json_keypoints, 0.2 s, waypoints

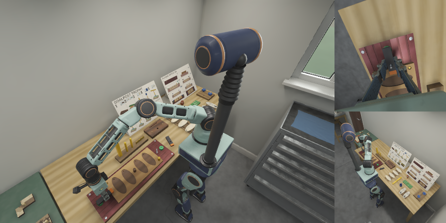R 251 594 57, 0 0 -100, 100 0 0, 25. Base. Camera -229 624 942, 51 -56 -65, -74 -67 0
{"arm": {"points": [250.8, 594.3, 177.0, 228.6, 594.1, 56.9, 273.8, 593.9, 57.0]}, "base": [0.0, 0.0, 0.000]}

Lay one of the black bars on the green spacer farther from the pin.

{"arm": {"points": [250.9, 594.4, 177.9, 221.0, 594.2, 57.9, 281.4, 593.9, 58.0]}, "base": [0.0, -0.2, 0.000]}
